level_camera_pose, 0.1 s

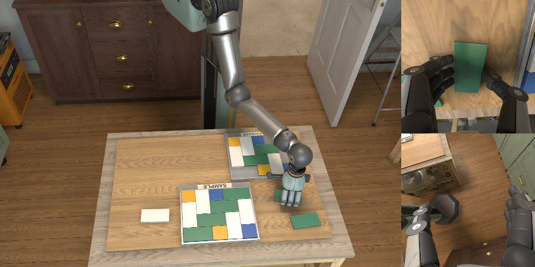R -469 731 1584, -9 80 -60, -99 1 17, 126, tips 0 -75 145, 23 74 147, 0 74 147, -23 74 147. L 326 1194 753, 0 100 -1, 15 1 99, 46, tips 0 32 144, 23 -31 146, 0 -31 146, -23 -32 146. Base. Camera 2063, 0 75 66, 100 0 0
R383683646491580440401501517126t500500500i500500500m500500500r500500500 L581798438500600499515501599046t500500500i500500500m500500500r500500500 B500500500

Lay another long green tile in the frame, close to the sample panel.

L581798438500600499515501599031t500489498i500506499m500505499r500505499
